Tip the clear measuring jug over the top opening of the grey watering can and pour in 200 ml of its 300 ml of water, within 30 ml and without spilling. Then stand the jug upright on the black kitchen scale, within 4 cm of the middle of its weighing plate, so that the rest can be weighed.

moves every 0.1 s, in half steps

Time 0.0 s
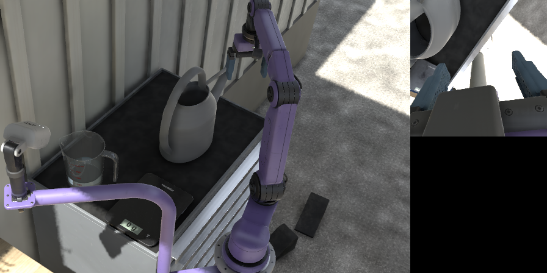C544 R558755580500600500597500523094e572716517

hold
R498502492500498500500
R495506482497494499500
R484512466495486498500
R472518447492476498495
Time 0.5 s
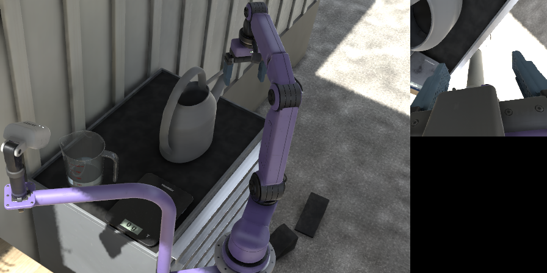C544 R556756576501600498596500528094e572716514

R457520432490468498500
R442522422490458498493
R432522423490452498500
R425520429489450501493
R422518435489450501500
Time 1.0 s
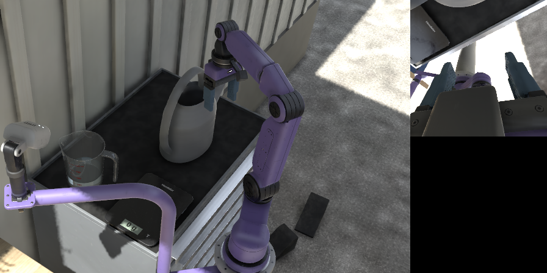C544 R537763554505599490574503567075e572715505

R420518441492448502493
R418520444493448504500
R417522447493448504493
R418524449495448503500
R420526448496448505494
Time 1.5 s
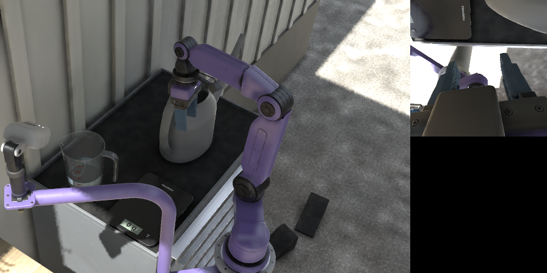C544 R515769539509599488531509594055e565715507

R418528449497448506500
R417530451498448505493
R415532452499448507500
R415534455500450509497
R411534461503450510500
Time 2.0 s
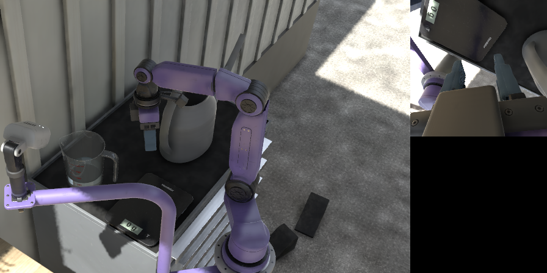C544 R491778526508599492482510598045e552716510

R406534469505450509500
R400530479508450511500
R397526490509454513500
R403522502509462513500
R418518512511470512500
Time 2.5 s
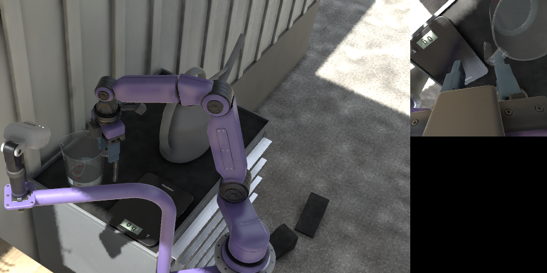C544 R464785523500600502442499581045e532718510

R440514514507478510500
R462512514506488506500
R480508509
R493504504501500502500
hold
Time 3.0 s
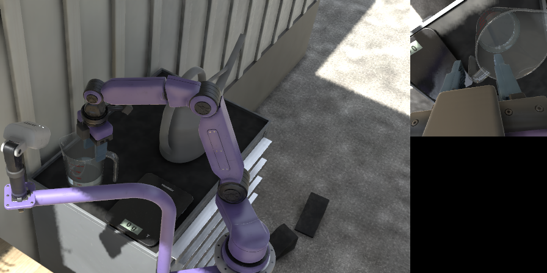C544 R457788525496600505436493576045e525720511

hold
R500502500
R500510500
R501524502500498500500
R499542503
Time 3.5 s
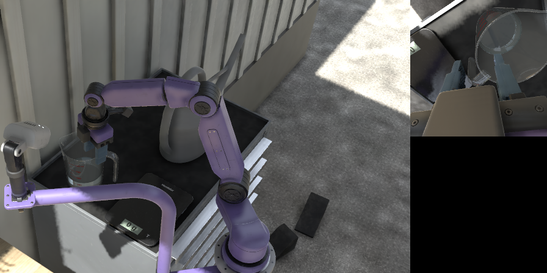C544 R457792525495600505435493576045e524721511

R497556504
R497558504
R497554504
R498542501
R498526501
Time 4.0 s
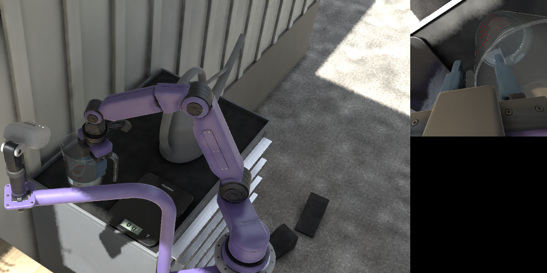C544 R456805526496600505435493576045e520723512

R498512501
hold
hold
R500500500500498500460
R500500500500498500460
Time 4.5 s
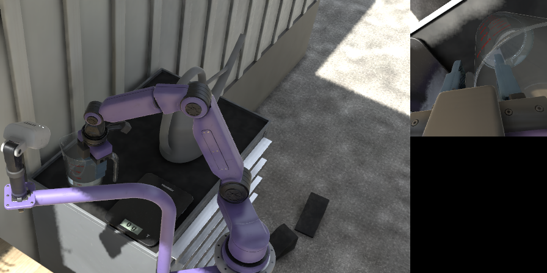C544 R456807526496600505434493575045e520723512

R500500500500500500460
hold
hold
hold
R500500500500500500478
hold
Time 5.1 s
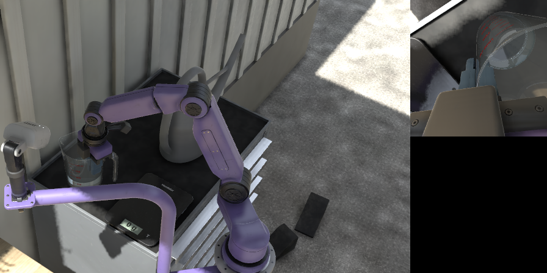C544 R456807526496600505435493575008e519723512

hold
hold
hold
hold
hold
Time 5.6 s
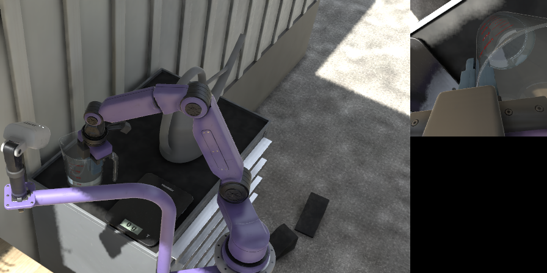C544 R456807526496600505434493575008e519723512

hold
hold
R500490500
R500478500
R498464501
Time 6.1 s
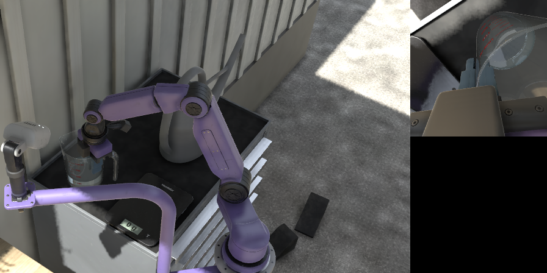C544 R456806526496600505435494575008e520723512

R500456500
R500458500
R500470500
R498484501
hold
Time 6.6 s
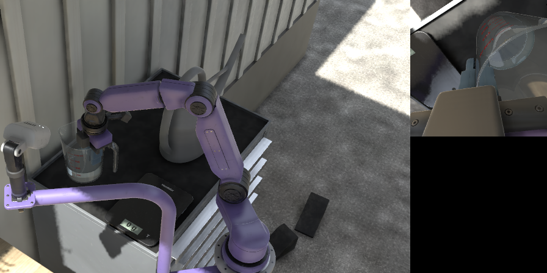C544 R456796526496600505434494575008e522722512

hold
hold
R502492504503504501500
R506484508502508499500
R510480515499516498500
